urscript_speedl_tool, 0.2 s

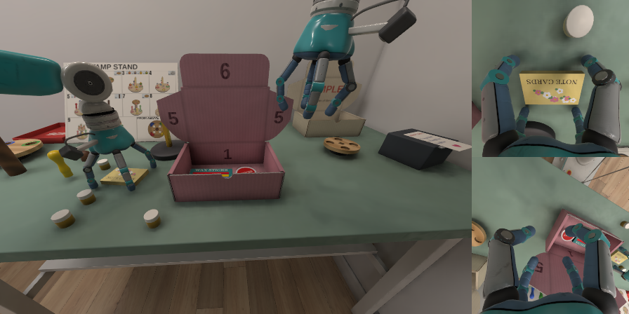R 131 65 298, -6 100 0, -95 -5 30, 64, tips 0 -39 123, 39 0 123, 0 39 123, -39 0 123. L -284 240 329, 1 100 -1, -76 0 -64, 117, tips 0 65 123, 65 0 123, 0 -65 123, -66 0 123. Base. Head -3 30. Camera 1104, 0 50 87, 100 0 0

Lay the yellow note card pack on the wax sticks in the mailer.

speedl(in_tool([0.000, 0.000, 0.000, 0.00, 0.00, 0.00]), a=5) # right
rq_move(125) # right
set_thumb([0.000, 0.000, 0.000]) # right
set_index([0.000, 0.000, 0.000]) # right
set_middle([0.000, 0.000, 0.000]) # right
set_ring([0.000, 0.000, 0.000]) # right
speedl(in_tool([0.000, 0.000, 0.000, 0.00, 0.00, 0.00]), a=5) # left
rq_move(39) # left
set_thumb([0.000, -0.030, 0.000]) # left
set_index([-0.027, 0.000, 0.000]) # left
set_middle([0.000, 0.027, 0.000]) # left
set_ring([0.019, 0.000, 0.000]) # left
set_base([0.000, 0.000, 0.00])
set_head([0.00, 0.00])
